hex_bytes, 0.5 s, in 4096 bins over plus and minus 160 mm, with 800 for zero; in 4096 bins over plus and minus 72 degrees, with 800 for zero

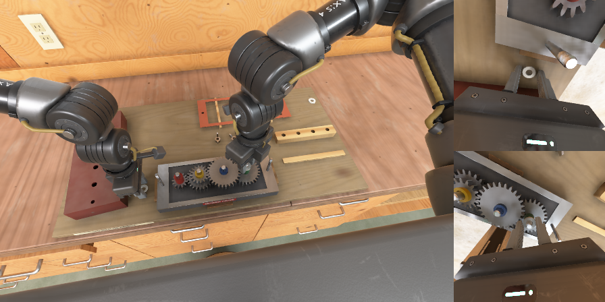R 51 469 266, 0 100 0, 69 0 73, 25. L -237 537 229, 0 100 0, 17 0 -98, 33. Base. Head -9 57. Camera 568, 0 84 55, 100 0 0

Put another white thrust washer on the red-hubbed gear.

7FC7FF7D88068067F8A827FF8037DA800800800FFB800800800800800
